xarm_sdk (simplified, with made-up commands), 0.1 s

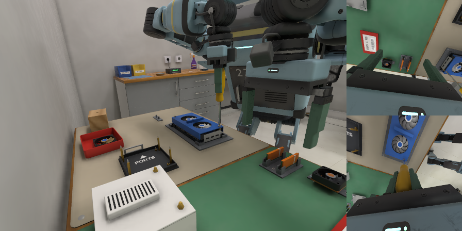R 420 -19 175, -1 2 -100, -97 -24 0, 27. L 571 173 138, 0 0 -100, -35 -94 0, 110. Base. Camera 912 239 274, -69 -65 -32, -67 74 -6
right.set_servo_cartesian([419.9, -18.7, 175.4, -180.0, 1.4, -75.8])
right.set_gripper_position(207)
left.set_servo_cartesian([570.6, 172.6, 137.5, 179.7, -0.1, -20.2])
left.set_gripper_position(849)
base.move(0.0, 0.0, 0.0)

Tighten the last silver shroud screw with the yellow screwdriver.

right.set_servo_cartesian([419.9, -18.7, 173.4, -180.0, 1.3, -75.7])
right.set_gripper_position(0)
left.set_servo_cartesian([570.8, 172.6, 137.6, 179.7, -0.1, -20.2])
